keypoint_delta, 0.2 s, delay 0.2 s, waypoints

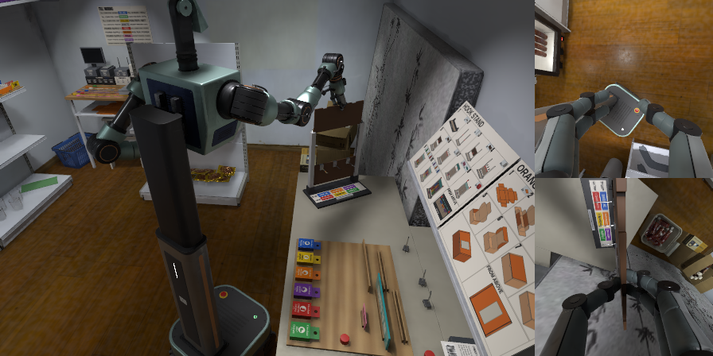R 323 614 1534, 25 95 20, -40 -9 91, 0, tips 0 -10 145, 12 7 146, -12 6 147. L -496 907 1316, -32 93 -18, 10 22 97, 39, tips 0 29 146, 12 -28 146, -12 -28 147. Base. Camera 1878, -2 55 84, 100 3 0

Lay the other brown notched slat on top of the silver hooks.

R498511499502499501502499502t500528483i500480489m500477487 L500500500501501505500499496t500500500i500500500m500500500 B500500500
